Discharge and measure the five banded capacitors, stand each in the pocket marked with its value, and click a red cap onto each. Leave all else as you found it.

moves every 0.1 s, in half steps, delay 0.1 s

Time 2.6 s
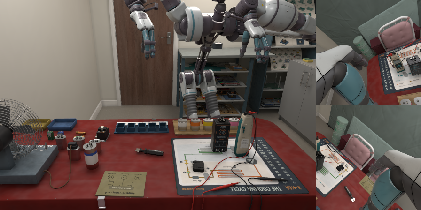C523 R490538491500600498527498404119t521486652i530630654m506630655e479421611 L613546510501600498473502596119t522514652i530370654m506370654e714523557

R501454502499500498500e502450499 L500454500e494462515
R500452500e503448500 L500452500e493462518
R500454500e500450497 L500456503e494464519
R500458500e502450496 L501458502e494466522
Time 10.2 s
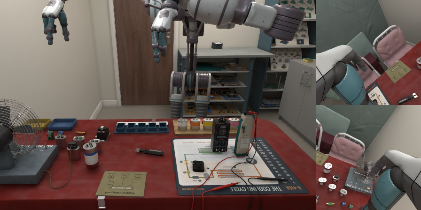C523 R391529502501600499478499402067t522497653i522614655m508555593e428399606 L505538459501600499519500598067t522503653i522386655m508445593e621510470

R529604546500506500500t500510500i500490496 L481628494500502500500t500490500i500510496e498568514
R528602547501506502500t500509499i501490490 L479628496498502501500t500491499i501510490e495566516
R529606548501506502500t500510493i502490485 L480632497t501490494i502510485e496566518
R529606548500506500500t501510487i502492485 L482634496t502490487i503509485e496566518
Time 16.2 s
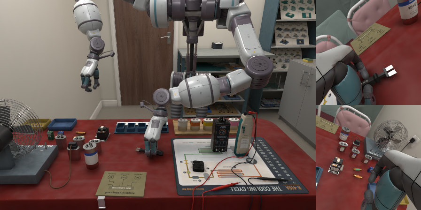C523 R410599534500600500464500407010t524537633i526580635m508554593e392445608 L496645454500600500522500598006t524463633i527426635m509445589e614563489

Lm500500497
L500498500
L500478500
L502452499499500498500m500500501e506478485
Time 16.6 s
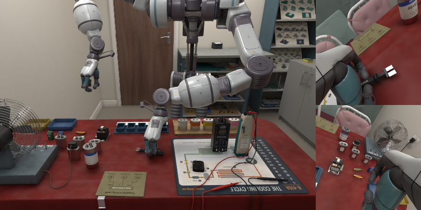C523 R410599534500600500464500407010t524537633i526580635m508554593e392445608 L495645454500600500522500598006t524462633i527427635m509445586e614563489

L503420500498502497500t501495498i501505498e509462476
L506402508492506493500t501494498e511454472
L515390526482514486500i501506498m500500499e511448472
L522390543473520478500t501493498i501507497m500500498e507444470
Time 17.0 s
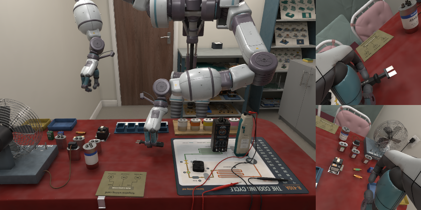C523 R410599534500600500464500407010t524537633i526580635m508554593e392445608 L496634454501600498523502597005t524462633i527427636m509445587e616556486

L532408559466526471500e503446470
L538436564460530467500t501492497i502508496m500500498e496454475
L540460567456532465500e490462480
L540470567456532465500t501490496i502509495m500500498e482464483
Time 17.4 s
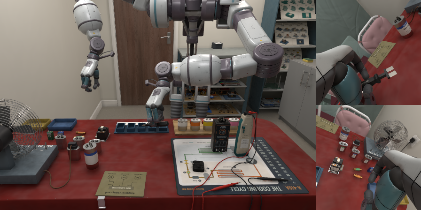C523 R410599534500600500464500407010t524537633i526580635m508554593e392445608 L503613464516595473542519589005t524462634i527427636m509445584e618546480

L542480569456532465500e476468485
L542484569456532465500e472470483
L543484568456532465500t501489496i501511495m500499498e466472485
L543486568456532465500e475490494
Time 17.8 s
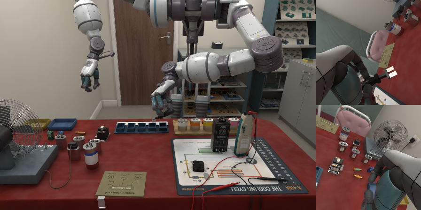C523 R410599534500600500464500407010t524537633i526580635m508554593e392445608 L512607476525577441565531569005t524462633i528427636m509445583e614540477

L545486566456532465500t501488495i502512494m500499498e499520508
L546488568456532465500e523546520
L548488567458532467500e539554526
L548486564456532468500m500500498e550552530
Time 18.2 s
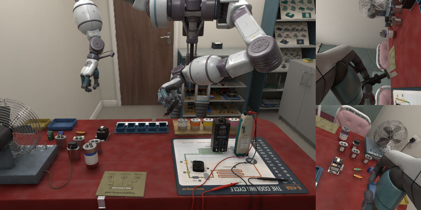C523 R410599534500600500464500407010t524537633i526580635m508554593e392445608 L520602488523549416586531542005t524461634i527427636m509444580e614542478

L550488563456530468500e562548533
L548494561456530468500e572544536
L542516553461528472500e574546542
L535540544468524477500e572550546
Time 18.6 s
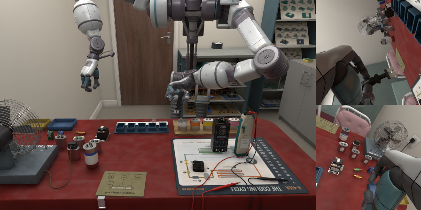C523 R410599534500600500464500407010t524537633i526580635m508554593e392445608 L529598500511518402597519515005t524461634i527427636m509444578e626551484

L522550526479514486500e560548547
L508546511e545542544
L501530502e525524526
Le510510510
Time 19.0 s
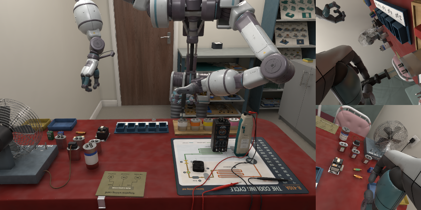C523 R411599534500600500464500407010t524537633i526580635m508554593e392445608 L534606506502502400600509502005t524461634i527427636m509444578e638560493

L500502500500502500500
hold
hold
L502498499503502498500
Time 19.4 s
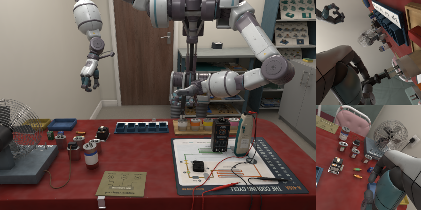C523 R410599534500600500464500407010t524537633i526580635m508554593e392445608 L534607506501502400600509502005t524461634i527427636m509444578e639561494

L502496496509506496500
L502498493510508497500
L502504496
L500510500
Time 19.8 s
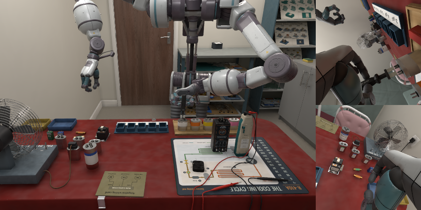C523 R410599534500600500464500407010t524537633i526580635m508554593e392445608 L534607505498507400600507499005t524461634i527427636m509444578e641558493

L500510500
L500510500
hold
hold
